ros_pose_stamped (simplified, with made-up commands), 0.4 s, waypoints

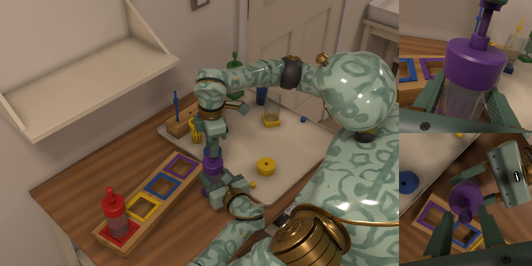R 475 6 188, 0 0 -100, -80 61 0, 34. L 481 2 84, 89 -43 -13, -43 -90 1, 54. Base. Camera -66 707 1017, 48 -58 -66, -79 -61 -4
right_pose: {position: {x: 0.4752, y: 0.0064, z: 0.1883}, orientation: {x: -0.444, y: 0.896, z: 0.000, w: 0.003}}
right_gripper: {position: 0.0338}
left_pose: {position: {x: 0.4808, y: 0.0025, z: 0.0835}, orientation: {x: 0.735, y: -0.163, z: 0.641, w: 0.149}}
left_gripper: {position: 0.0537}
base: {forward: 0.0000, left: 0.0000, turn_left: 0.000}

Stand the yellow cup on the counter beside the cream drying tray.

right_pose: {position: {x: 0.4776, y: -0.0192, z: 0.2186}, orientation: {x: -0.455, y: 0.890, z: 0.000, w: 0.005}}
left_pose: {position: {x: 0.4872, y: 0.0012, z: 0.1210}, orientation: {x: 0.743, y: -0.125, z: 0.647, w: 0.116}}
left_gripper: {position: 0.0441}
base: {forward: 0.0001, left: 0.0000, turn_left: 0.000}
